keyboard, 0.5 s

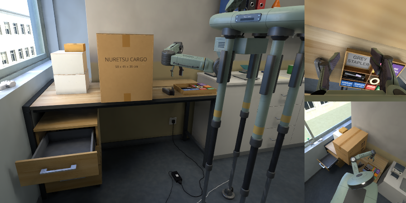R 225 327 1675, 2 100 -2, 88 -1 48, 83. Base. Camera 1194, 1 33 94, 100 -2 0

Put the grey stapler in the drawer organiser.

> a37 f17 s14 i1 e21 j1
